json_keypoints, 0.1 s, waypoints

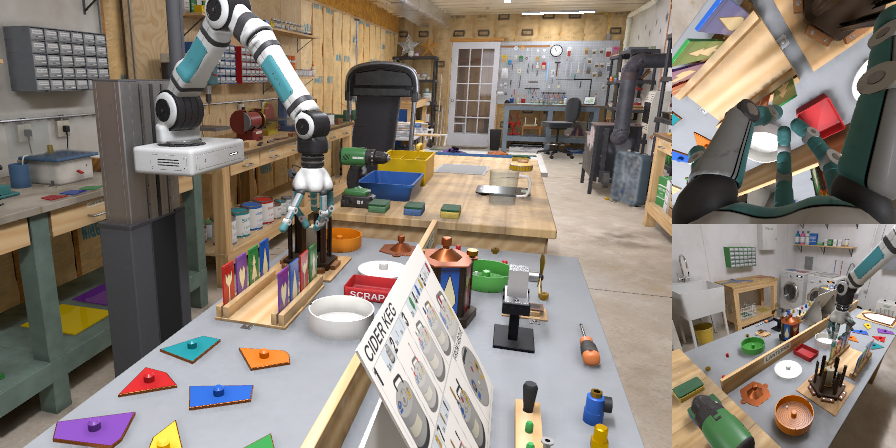R 558 -176 187, 0 0 -100, 100 1 0, 17, tips 0 -16 147, 113 -36 129, 10 13 147, -9 13 147, -111 -36 131. Base. Camera 1043 -1468 554, -30 92 -26, 95 31 1
{"arm": {"points": [557.9, -176.5, 307.2, 539.3, -176.7, 187.2, 576.1, -176.2, 187.2], "thumb": [0.0, -16.4, 146.5], "index": [112.5, -36.3, 129.3], "middle": [9.8, 13.4, 146.9], "ring": [-9.4, 13.3, 146.8], "little": [-111.5, -36.2, 130.5]}, "base": [0.0, 0.0, 0.000]}

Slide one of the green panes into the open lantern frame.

{"arm": {"points": [557.4, -176.7, 296.5, 539.0, -176.8, 176.4, 576.1, -176.3, 176.5], "thumb": [0.0, -17.0, 147.1], "index": [113.4, -36.5, 129.5], "middle": [10.1, 13.6, 147.1], "ring": [-9.2, 13.8, 147.1], "little": [-112.9, -36.5, 129.1]}, "base": [0.4, -0.1, 0.000]}
